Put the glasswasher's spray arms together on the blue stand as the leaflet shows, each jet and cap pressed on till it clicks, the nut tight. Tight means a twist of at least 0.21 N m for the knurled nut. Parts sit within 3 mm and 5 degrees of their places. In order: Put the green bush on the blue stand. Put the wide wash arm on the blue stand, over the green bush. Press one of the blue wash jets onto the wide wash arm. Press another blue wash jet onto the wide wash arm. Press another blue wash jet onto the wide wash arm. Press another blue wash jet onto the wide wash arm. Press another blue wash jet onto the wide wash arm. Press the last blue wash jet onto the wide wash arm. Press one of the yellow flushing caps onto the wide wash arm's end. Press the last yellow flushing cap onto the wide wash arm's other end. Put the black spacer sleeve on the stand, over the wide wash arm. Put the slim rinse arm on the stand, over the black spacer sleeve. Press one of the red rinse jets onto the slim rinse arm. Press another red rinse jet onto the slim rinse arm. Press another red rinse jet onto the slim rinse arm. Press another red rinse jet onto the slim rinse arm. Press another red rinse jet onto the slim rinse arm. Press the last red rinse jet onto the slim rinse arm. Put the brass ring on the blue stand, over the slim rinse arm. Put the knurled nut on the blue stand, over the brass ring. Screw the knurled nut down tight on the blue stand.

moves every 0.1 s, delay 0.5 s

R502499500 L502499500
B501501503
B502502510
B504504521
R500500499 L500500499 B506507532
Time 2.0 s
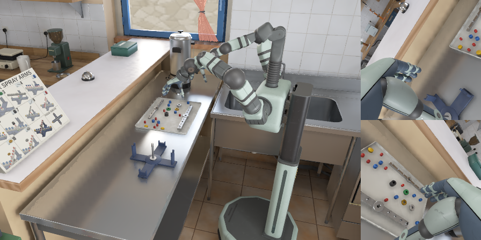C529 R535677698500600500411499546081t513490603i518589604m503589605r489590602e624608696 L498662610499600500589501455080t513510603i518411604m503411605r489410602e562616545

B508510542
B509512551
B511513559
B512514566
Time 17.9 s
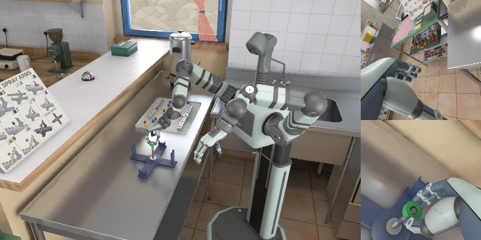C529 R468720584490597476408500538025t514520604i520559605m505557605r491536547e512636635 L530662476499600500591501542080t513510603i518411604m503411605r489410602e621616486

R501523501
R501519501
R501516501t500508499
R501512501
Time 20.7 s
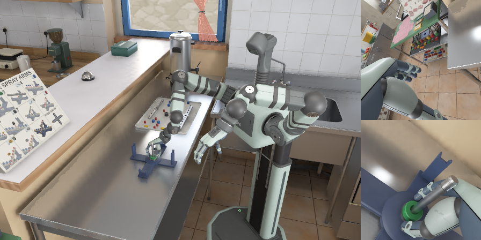C529 R468742584490597477408500538039t513513605i520565606m505565605r491535552e506648629 L530662476499600500591501542080t513510603i518411604m503411605r489410602e621616486

R500477529501500499500t500495500m501506500e508489535
R499481542502499499500e510493547
R499484552503498499500e514496555
R501488555503498499500e518501558
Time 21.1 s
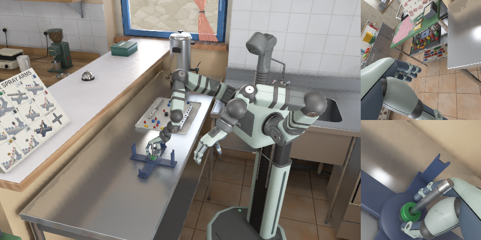C529 R468740584490597477408500538039t513513605i520565606m505565605r491534555e506647629 L530662476499600500591501542080t513510603i518411604m503411605r489410602e621616486

R504491556503498499500
R506493556503498499500
R508495554503498499500
R510496555503499499500
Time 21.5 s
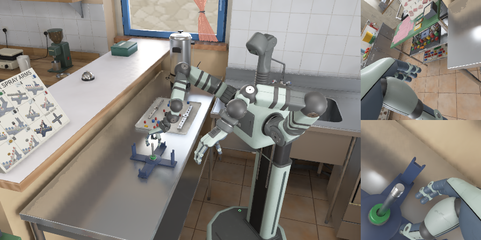C529 R468731598491597478407500537049t512509605i520570606m506570605r491533555e510642643 L530662475499600500591501542080t513510603i518411604m503411605r489410602e621616486

R511497552503499499500
R510498537
R507500519502499500500
R504499512502499500500
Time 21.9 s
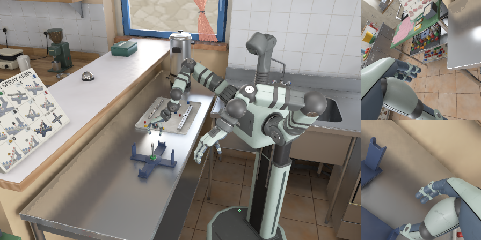C529 R470728624494598482406500534050t512508605i520570606m506571605r491533555e523647674 L530662476499600500591501542080t513510603i518411604m503411605r489410602e620616486

R504499510
R505499510
R505499509501499500500e505520504
R505499512e508513505
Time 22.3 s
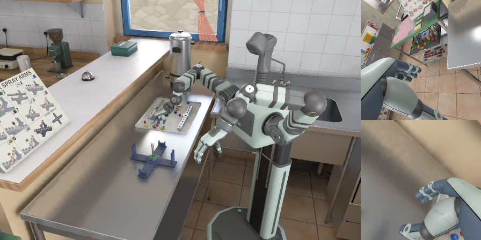C529 R474727639495599484406500533050t512508605i520570606m506571605r491533555e534661689 L530662476499600500591501542080t513510603i518411604m503411605r489410602e620616486

R505500513501500500500e509503505
R505500513e510500504
R507498517501500500500e515504507
R513498532502499500500e531514513
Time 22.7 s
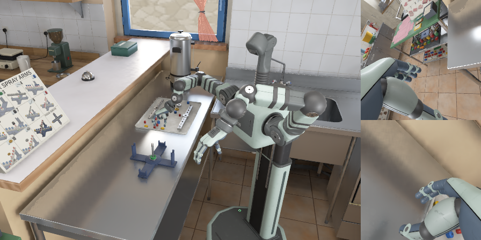C529 R475727644496599486405500531050t512508605i520570606m506571605r491533555e538676693 L530662476499600500591501542080t513510603i518411604m503411605r489410602e620616486

R520499546503499499500e543519515
R525500552503498499500e551516513
R526501550503498499500e553508511
R528502548503498499500e555499508
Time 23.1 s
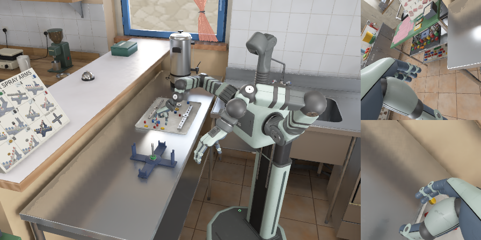C529 R477727648496599487405500531050t512508605i520570606m506571605r491533555e542677695 L530662476499600500591501542080t513510603i518411604m503411605r489410602e620616486

R529502546503498499500e556492505
R531502545504498499500e554490501
R533503544504498500500e549497495
R534505543503498500500
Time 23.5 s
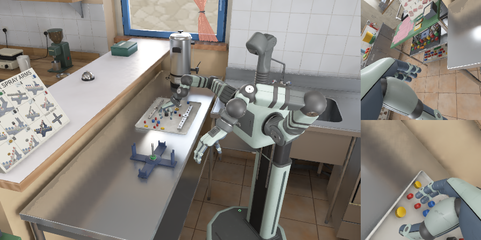C529 R487728670498600491404501529050t512508605i520570606m506571605r491533555e565685702 L530662476499600500591501542080t513510603i518411604m503411605r489410602e620616486

R534506540503499499500
R530506533503499499500
R525507526
R519508519501499500500
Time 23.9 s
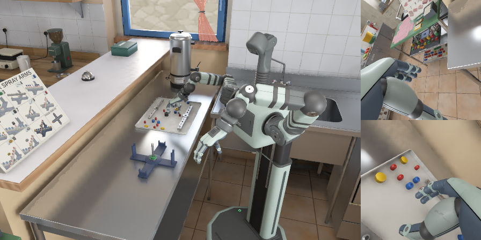C529 R499729689499600496403501526050t512508605i520570606m506571605r491533555e587682702 L530662476499600500591501542080t513510603i518411604m503411605r489410602e620616486

R513507511
R507504505
hold
hold
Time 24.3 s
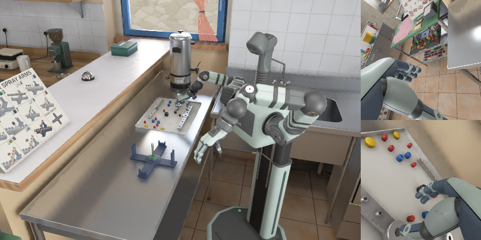C529 R512732704500600499403501524050t512508605i520570606m506571605r491533555e602685697 L530662476499600500591501542080t513510603i518411604m503411605r489410602e620616486

hold
hold
hold
R501500499
